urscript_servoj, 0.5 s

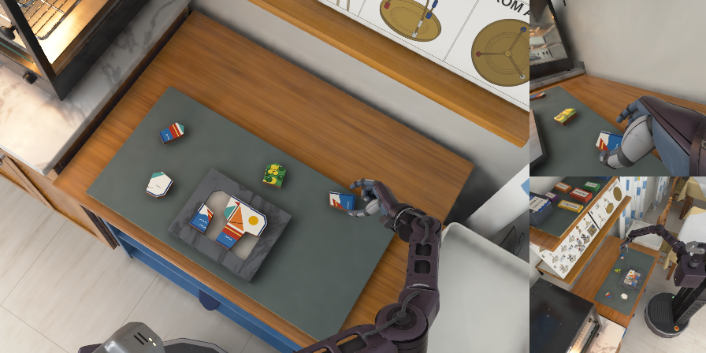R joints 86 63 -120 60 -2 45 141, 551 -340 71, -3 74 -68, 100 4 0, 32, tips 12 8 104, 13 71 106, 5 37 62, -8 33 56, -18 33 50. Torso joints 658. Base. Camera 43 -194 1402, 37 4 -93, 18 -98 3
servoj([1.5082, 1.0927, -2.0918, 1.0440, -0.0428, 0.7939, 2.4593])
rq_move(152)
set_thumb([0.012, 0.008, 0.104])
set_index([0.013, 0.071, 0.106])
set_middle([0.005, 0.037, 0.062])
set_ring([-0.008, 0.033, 0.056])
set_little([-0.018, 0.033, 0.050])
set_torso([0.658])
set_base([0.000, 0.000, 0.0000])

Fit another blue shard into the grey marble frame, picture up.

servoj([1.4583, 1.0848, -2.0656, 0.9958, 0.0052, 0.7698, 2.4479])
set_middle([0.005, 0.037, 0.063])
set_little([-0.017, 0.033, 0.049])
set_base([0.000, 0.000, -0.0001])
